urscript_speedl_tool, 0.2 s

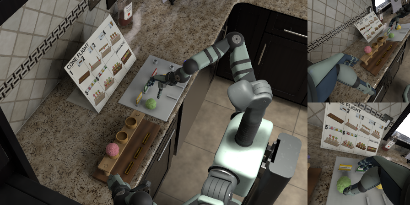R 26 1380 1132, -35 91 -22, -53 0 85, 74, tips 12 -4 104, 18 83 105, 3 82 105, -11 83 102. L -78 1247 577, 29 91 29, 71 0 -70, 81, tips 13 10 103, 18 -89 104, 3 -90 105, -11 -90 102. Base. Camera 1506, 2 79 61, 100 -2 0

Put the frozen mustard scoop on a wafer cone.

speedl(in_tool([-0.202, 0.117, -0.047, -0.15, -0.01, 0.29]), a=5) # right
rq_move(20) # right
set_thumb([0.000, 0.000, 0.000]) # right
set_index([0.000, 0.000, 0.000]) # right
set_middle([0.000, 0.006, 0.000]) # right
set_ring([0.000, 0.000, 0.000]) # right
speedl(in_tool([0.000, 0.000, 0.000, 0.00, 0.00, 0.00]), a=5) # left
rq_move(0) # left
set_thumb([0.000, 0.000, 0.000]) # left
set_index([0.000, 0.000, 0.000]) # left
set_middle([0.000, 0.000, 0.000]) # left
set_ring([0.000, 0.000, 0.000]) # left
set_base([0.000, 0.000, 0.00])
